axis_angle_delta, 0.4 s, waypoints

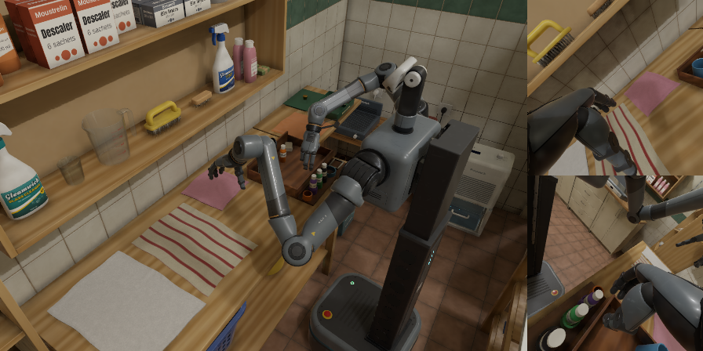R 399 -20 961, 2 2 -100, -35 94 1, 37, tips 16 20 124, 26 74 125, 6 74 125, -13 40 66. L 478 378 1084, 0 0 -100, -100 0 0, 96, tips 17 13 122, 29 -106 123, 6 -107 125, -18 -107 121. Base. Camera -316 1133 1969, 51 -60 -62, -77 -64 0

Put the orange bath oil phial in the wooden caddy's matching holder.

right position: 13.6 -5.3 0.3; rotation: -0.02 0.05 -1.00 23.0; thumb: 0.0 0.0 0.0; index: 0.0 0.0 0.0; middle: 0.0 0.0 0.0; ring: 0.0 0.0 0.0
left position: 0.1 0.0 0.0
base: 0.0 0.0 0.0
